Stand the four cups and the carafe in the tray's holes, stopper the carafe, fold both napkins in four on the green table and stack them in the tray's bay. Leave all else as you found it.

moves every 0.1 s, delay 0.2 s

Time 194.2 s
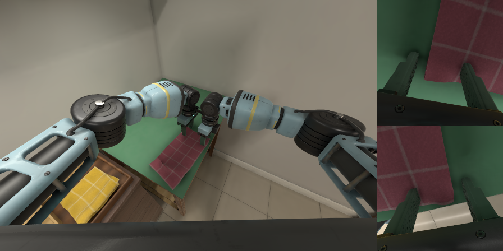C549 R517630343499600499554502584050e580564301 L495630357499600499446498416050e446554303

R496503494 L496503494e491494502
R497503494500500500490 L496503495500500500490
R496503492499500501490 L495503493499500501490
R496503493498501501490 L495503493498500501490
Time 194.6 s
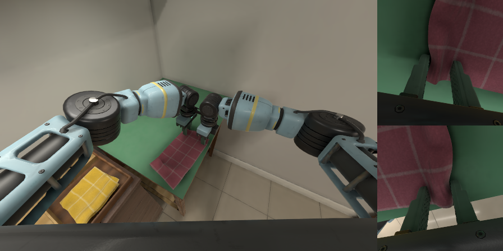C549 R515629340498600498554503584020e580564301 L493629354498600498446497416020e442552303

R495503492498500500491 L494503492498500501491
R495504492499500500494 L495503493499500501495
R497504494499500500494 L496503494499500501495
R498504495499500500494
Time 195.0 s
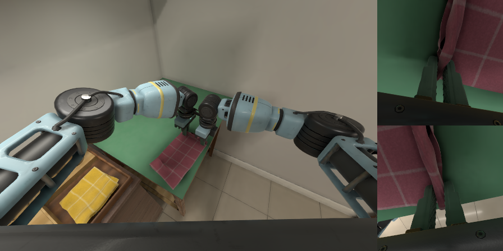C549 R513629338497600496554505584011e580565300 L492629352497600496446496416005e440551304

R499504496499500500494
R499504497499500500494
hold
hold
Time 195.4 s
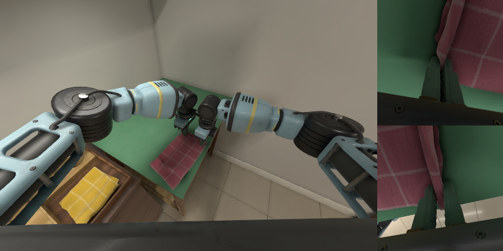C549 R513629337497600496554505584011e580565300 L492629351497600496446495416003e439550304

R503497503501500499500 L502497504501500499500
R506489508503500498500 L505489509502500498500
R505481508503500498500e503486502 L505481509503500498500
R501477502e502484502 L502477502
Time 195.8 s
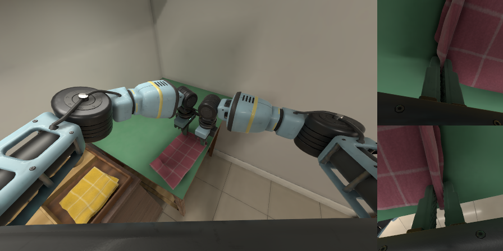C549 R515627339499600498554502584011e581563300 L493627353499600498446498416003e440550304

R496474494499500500500 L496473494499499500500
R492472489497500502500 L491472488497499502500
R492475487496500503500 L491475487496500502500
R494480489496500502500 L493480489496501502500
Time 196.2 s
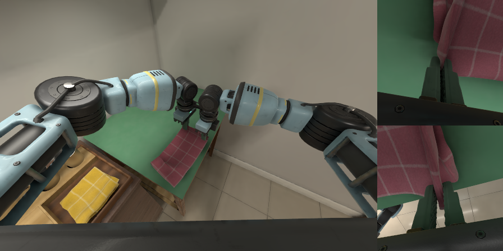C549 R513616337498600498554503584011e582558301 L491616351498600498446497416003e435543304

R496489493 L496490494
L499497498
hold
hold
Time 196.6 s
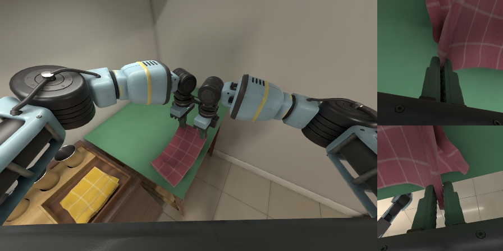C549 R511611334497600494554507584011e582556302 L489611348497600494446493416003e433540304

L500500500
hold
hold
L501501500
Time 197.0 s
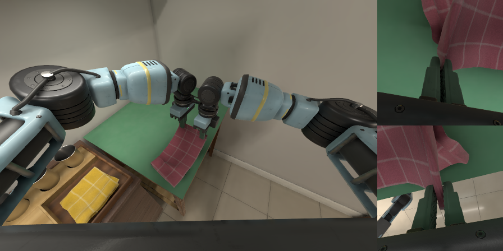C549 R511611334497600494554507584011e582556302 L489611348497600494446493416003e433540304

hold
hold
hold
hold
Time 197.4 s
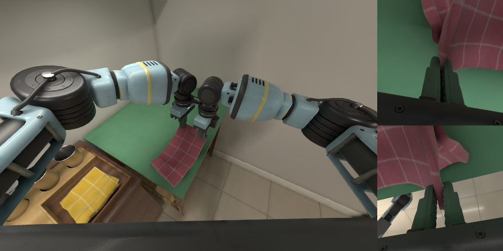C549 R511611334497600494554507584011e582556302 L490611348497600494446493416003e433540304

hold
hold
hold
hold
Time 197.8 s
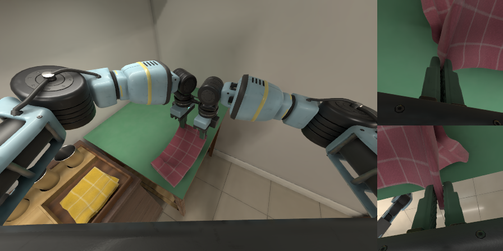C549 R511611334497600494554507584011e582556302 L490611348497600494446493416003e433540304

R506509509503500499500 L505509509501499495500e503506501
R511519518505500497500 L511519517501499491500e506517500
R509525517504500497500 L510525516499500490500e507523500
R504524511504500498500 L507524512498500492500
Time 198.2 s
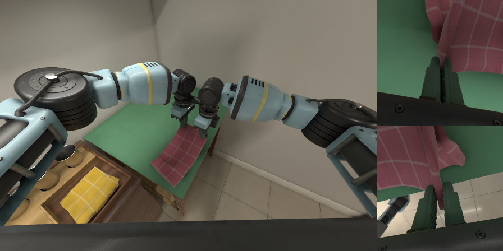C549 R514615338499600498554502584011e582557302 L492615352503600495446498416003e435543304

R500520504505500497500 L504519506498500495500
R497515500507500496500 L502514502499500497500
R496512498508500495500 L500510500499500498500
R496511498508500495500 L499509500499500498500
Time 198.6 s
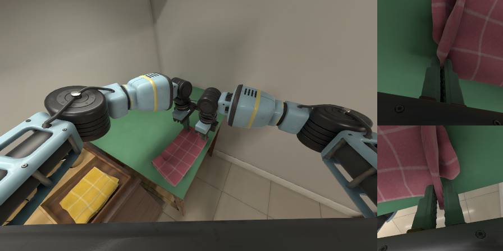C549 R514624341504600505554493584011e580561301 L494623355512599492446500416003e437551304

R496510498508500495500e493499502 L499509499
R496509497507500496510 L499508499500500499500
R500506500504500497508 L500505500
R502502503499500500521
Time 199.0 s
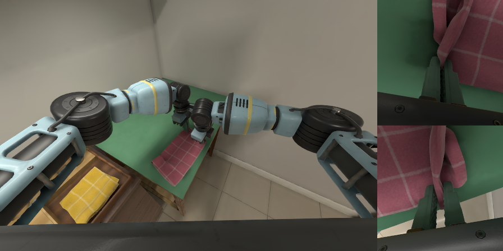C549 R512628340511598517553480582016e577561302 L494627355514599491446500416003e437553304

R505501507495500503500
R506501508493500505532
R506502508493500504500
R506502509495500503524
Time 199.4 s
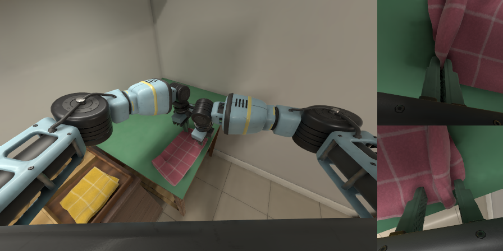C549 R514628342508599512554485583051e578561302 L494627355515599491446501416003e437554304

R506501510497500502500
R505501509497500502500
hold
R501500502
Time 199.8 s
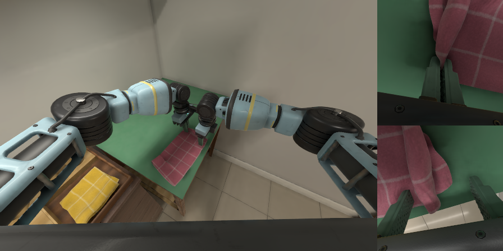C549 R516628346504600506554493584075e579562302 L494627355515599491446501416003e437554304

hold
hold
R500502501498500501496
R500504501496500502493
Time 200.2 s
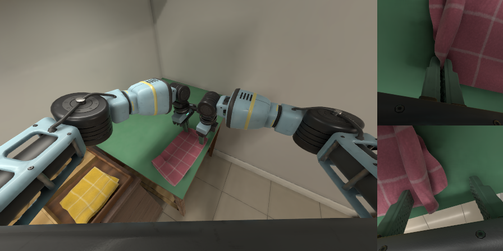C549 R517628346504600506554493584075e579562302 L494627355515599491446501416003e437554304

R500505501495500503500
R500505500496500503486
R499504498498500502500
R498504496499500500486
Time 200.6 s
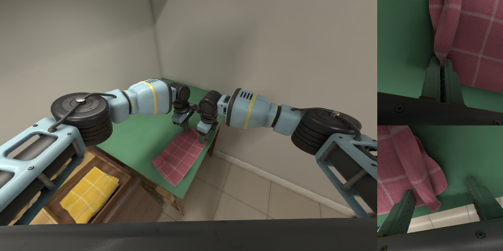C549 R516629346499600499554501584055e578564301 L494627355515599491446501416003e437554304

R497503494
R497503494500500500486
R496503493
R497503494499500500490
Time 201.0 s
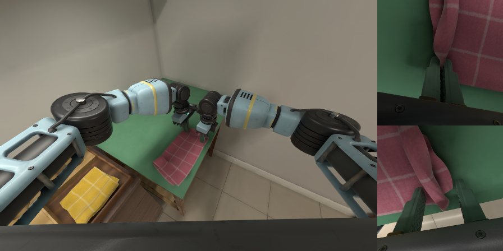C549 R515629344498600498554503584028e578564301 L494627355515599491446501416003e437554304

R496503493498500501490
R496503493498500501491
R495503492499500501492
R495504492499500500495
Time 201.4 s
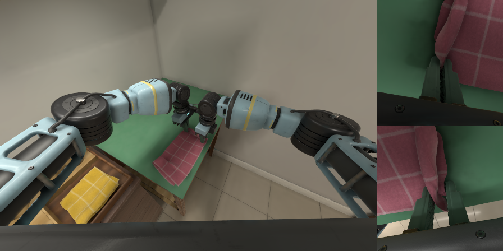C549 R514629341497600496554505584009e578564301 L494627355515599491446501416003e437554304

hold
hold
hold
hold
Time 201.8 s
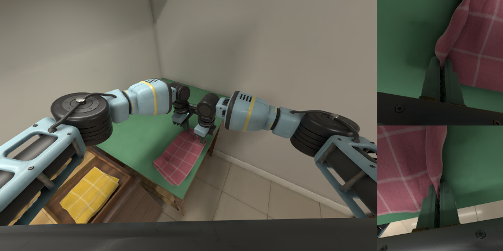C549 R513629340497600496554505584003e578565301 L494627355515599491446501416003e437554304

hold
R498493497502500499490 L498494497
R497481495503500498500e502485503 L496484494
R495470493503500498500 L492473490
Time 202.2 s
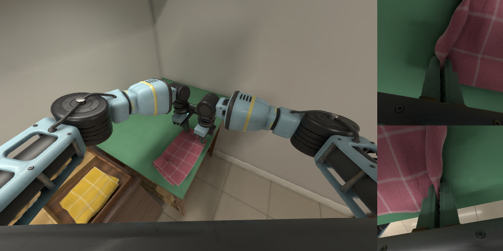C549 R512628339498600497554504584003e579564301 L494626354514599491446500416003e436553304

R493468489502500499500 L490468485e473474500
R493474489 L490471485e476476499
R495481492 L492479488
R497491496 L496489493
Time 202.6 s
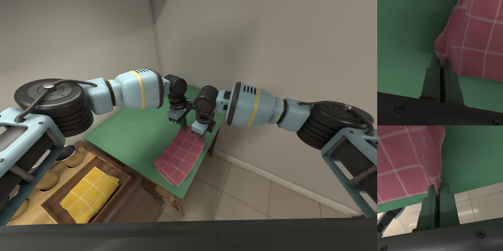C549 R510616336500600501554500584003e580557302 L490614349514599492446501416003e426543304

R499497499
L500500500499500500500
hold
R499499498 L499500498
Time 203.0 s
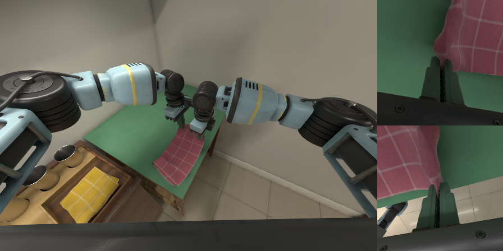C549 R509613334500600500554500584003e579556302 L489611347515599491446500416003e423541304

R490494489501501499500 L491493490501501499500
R480488478502502498500 L482487481502502498500
R472488468504503497500 L473487471504502497500
R470493463506503495500 L469492463506503496500e445485482
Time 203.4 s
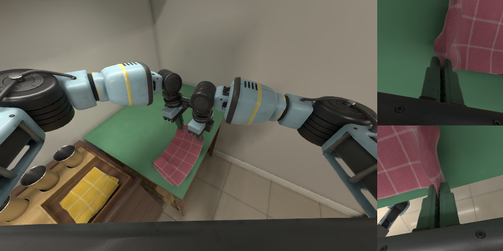C549 R504611329501600502555498583003e577555303 L485608343516598492444502417003e415539302

R471504463508502493500 L468505460508503494500e443491477
R473514466510502493500 L470517461509502493500
R477519471509502493500 L475523467509502493500
R482520477508501494500 L481524474508502493500
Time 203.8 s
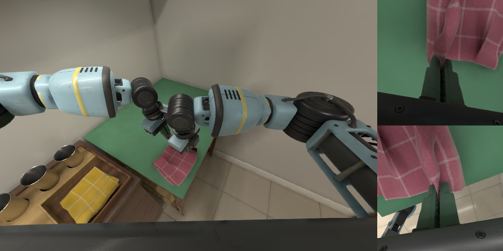C549 R492612314510599514558483580003e563555305 L471610327524597504442517420003e391536293

R487522483508501494500 L487525480507501494500
R490522487508501495500e474507497 L490524484506501495500
R492520490507500496500e479505497 L491522488506501495500
R494517492505500496522 L492520491506500496522
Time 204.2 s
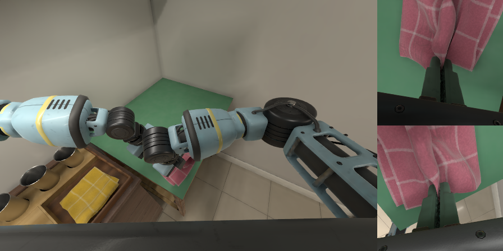C549 R485621306519595525557468576003e550558304 L465620318533593514443531424003e379542285

R497511495 L496512494
R499504498 L499504498
hold
L500500500
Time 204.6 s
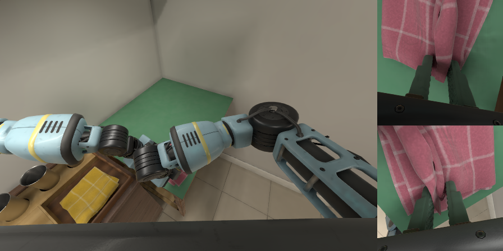C549 R484626303523593530556463574025e545560303 L463626315536591519444537426025e375546281

R497500497496500503500 L498500497496500504500
R495500494492500506500 L496500495493500507500
R496500494490500508500 L495500494492500509500
R496500494490500508500 L495500493491500510500e513490511
